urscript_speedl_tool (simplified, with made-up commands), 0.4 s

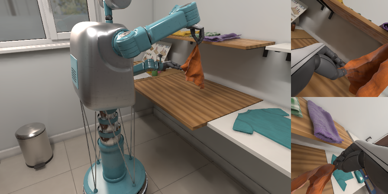R 325 165 1177, 21 98 -4, 96 -21 -18, 0, tips 14 46 124, 22 50 126, 4 47 124. L 235 346 1242, 93 26 -27, -28 0 -96, 6, tips 16 -34 124, 21 -53 126, 4 -57 125. Base. Camera 1328, -1 41 91, 100 2 0

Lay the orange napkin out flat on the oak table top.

right: speedl(in_tool([0.000, 0.000, 0.000, 0.00, 0.00, 0.00]), a=5)
right: rq_move(255)
right: set_thumb([0.000, 0.000, 0.000])
right: set_index([0.000, 0.000, 0.000])
right: set_middle([0.000, 0.000, 0.000])
left: speedl(in_tool([0.000, 0.000, 0.000, 0.00, 0.00, 0.00]), a=5)
left: rq_move(255)
left: set_thumb([-0.001, -0.012, 0.000])
left: set_index([0.000, 0.009, -0.002])
left: set_middle([0.000, 0.012, 0.000])
set_base([0.000, 0.000, 0.000])
